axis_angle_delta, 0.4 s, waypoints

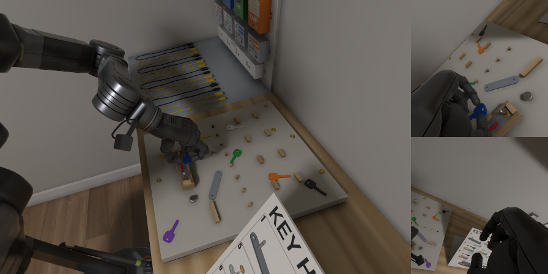R 298 46 563, 0 0 -100, 100 0 0, 11, tips 18 29 106, 17 65 108, 6 44 74, -10 40 66, -21 39 60. L 380 178 78, 0 -1 -100, -100 -7 0, 8, tips 18 -30 107, 18 -63 109, 7 -45 63, -10 -42 56, -22 -42 51. Base. Camera 472 -204 533, -8 71 -70, 99 -1 -12

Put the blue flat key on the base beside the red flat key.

right position: 0.0 0.0 0.0; gripper: 1.1; thumb: 0.0 -0.1 0.0; index: 0.0 0.0 0.0; middle: 0.0 0.0 0.1; ring: 0.0 0.1 0.0; little: 0.1 0.0 0.0
left position: -0.9 -1.7 0.1; rotation: 0.06 0.02 1.00 8.2; gripper: 0.0; thumb: -0.1 -0.5 -0.3; index: 0.1 0.8 -0.5; ring: 0.0 -0.1 -0.1; little: 0.0 0.0 0.0
base: 0.0 0.0 0.0
